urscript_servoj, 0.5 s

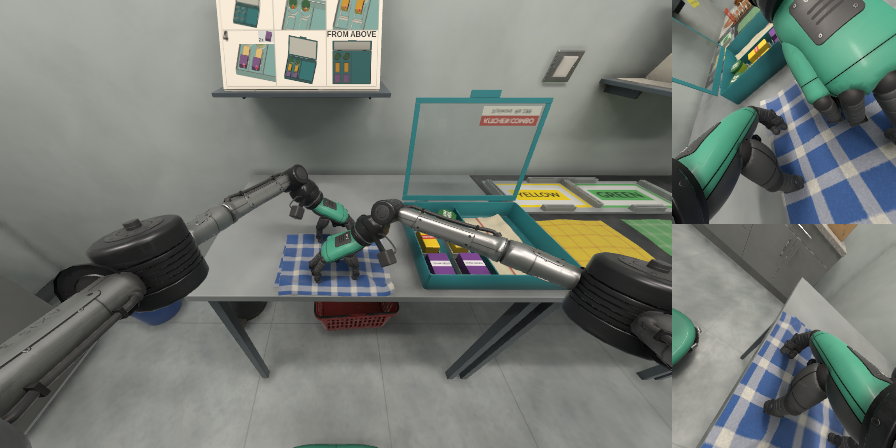R joints 74 32 -79 87 96 -58 -47, 492 0 16, 0 1 -100, -2 100 1, 76, tips 15 1 125, 24 92 125, 7 92 125, -10 40 66, -21 40 60. L joints 82 7 -78 34 109 -66 -72, 624 2 17, 0 -1 -100, -3 100 -1, 74, tips 15 -2 125, 24 -91 125, 6 -92 125, -10 -40 66, -21 -39 59. Torso joints 229. Base. Head 0 33. Camera 151 0 488, 75 0 -66, 0 -100 0
servoj([1.2838, 0.5584, -1.3817, 1.5118, 1.6714, -1.0104, -0.8130]) # right
rq_move(53) # right
set_thumb([0.015, 0.001, 0.125]) # right
set_index([0.024, 0.092, 0.125]) # right
set_middle([0.007, 0.092, 0.125]) # right
set_ring([-0.010, 0.040, 0.066]) # right
set_little([-0.021, 0.040, 0.060]) # right
servoj([1.4242, 0.1199, -1.3681, 0.5896, 1.8951, -1.1571, -1.2554]) # left
rq_move(57) # left
set_thumb([0.015, -0.002, 0.125]) # left
set_index([0.024, -0.091, 0.125]) # left
set_middle([0.006, -0.092, 0.125]) # left
set_ring([-0.010, -0.040, 0.066]) # left
set_little([-0.021, -0.039, 0.059]) # left
set_torso([0.229])
set_base([0.000, 0.000, 0.0000])
set_head([0.0017, 0.5748])

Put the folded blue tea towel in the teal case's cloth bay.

servoj([1.2766, 0.5536, -1.3832, 1.5020, 1.6695, -1.0064, -0.8208]) # right
rq_move(93) # right
set_thumb([0.016, 0.010, 0.124]) # right
set_index([0.024, 0.086, 0.125]) # right
set_middle([0.007, 0.086, 0.125]) # right
set_ring([-0.010, 0.040, 0.063]) # right
set_little([-0.020, 0.040, 0.056]) # right
servoj([1.4167, 0.1056, -1.3636, 0.5582, 1.8952, -1.1574, -1.2757]) # left
set_index([0.024, -0.092, 0.125]) # left
set_little([-0.021, -0.040, 0.059]) # left
